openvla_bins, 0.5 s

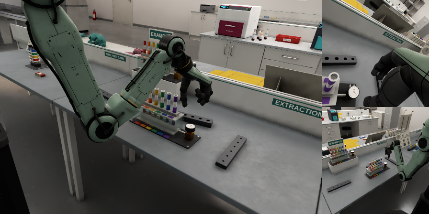R 131 -22 912, -4 89 45, 91 -15 38, 55, tips 20 19 149, 31 93 150, 8 93 150, -13 48 79. Base. Camera 587, 5 -89 -45

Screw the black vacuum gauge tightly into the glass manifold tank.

125 111 107 132 67 98 122 128 128 128 128 128 128 128 128 128 128 128 128 128 128 128
